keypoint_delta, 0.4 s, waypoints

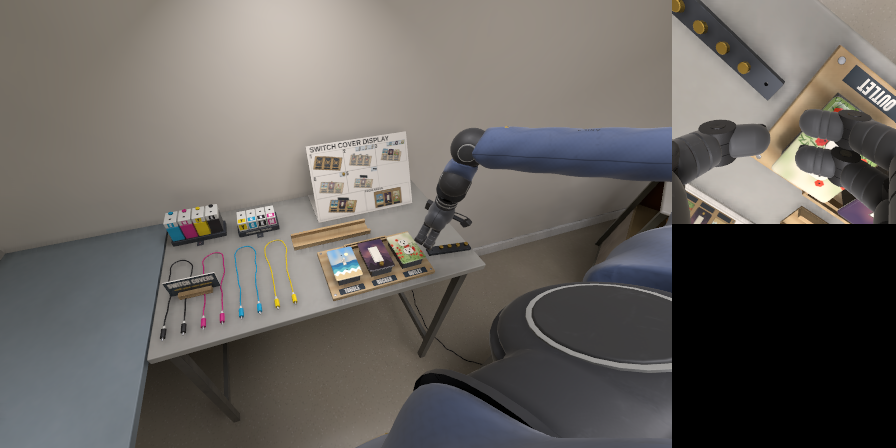R 312 680 657, 3 98 20, -65 17 -74, 20, tips 0 -22 159, 15 20 160, -15 20 160. Base. Head -32 43. Camera 1644, 0 69 73, 100 0 0

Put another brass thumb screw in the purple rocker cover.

R542528535472507484514500456t500500500i500500500m500501500 B500500500
